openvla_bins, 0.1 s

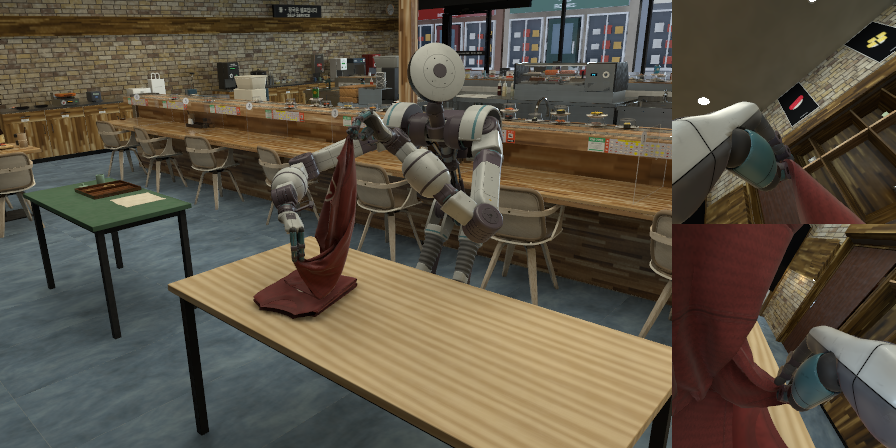R -134 116 2012, 9 100 0, 15 -2 -99, 0, tips 20 50 153, 31 67 155, 6 69 153. L 60 -318 1963, -60 45 -66, 17 88 45, 0, tips 20 -46 153, 30 -64 155, 8 -55 151. Base. Camera 909, -4 -95 -30

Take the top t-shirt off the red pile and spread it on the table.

128 128 128 128 128 128 159 128 121 127 128 134 126 128 134 127 128 128 128 128 128 128 1 128 128 128 128 128 128 128 128 128 128 128 128
